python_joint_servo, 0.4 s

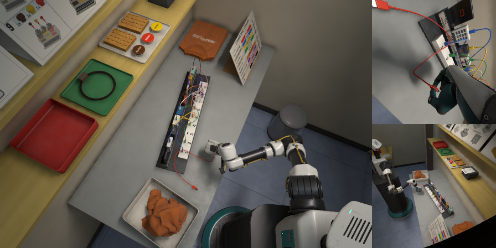R joints -26 51 120 12 -77 27, 291 -470 67, -30 -39 -87, 95 -17 -26, 0, tips 18 36 107, 19 54 108, 7 45 65, -10 42 58, -22 40 53. Torso joints 420. Base. Camera 437 31 1352, 2 -45 -89, -100 -9 2
arm.servo_j([-0.460, 0.885, 2.097, 0.217, -1.341, 0.468])
arm.gripper.move(0.000)
arm.move_thumb(0.018, 0.036, 0.107)
arm.move_index(0.019, 0.054, 0.108)
arm.move_middle(0.007, 0.045, 0.065)
arm.move_ring(-0.010, 0.042, 0.058)
arm.move_little(-0.022, 0.040, 0.053)
torso.move(0.420)
base.move(0.000, 0.000, 0.000)

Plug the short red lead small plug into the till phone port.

arm.servo_j([-0.468, 1.033, 1.999, 0.499, -1.149, 0.143])
arm.move_thumb(0.018, 0.040, 0.105)
arm.move_index(0.019, 0.051, 0.106)
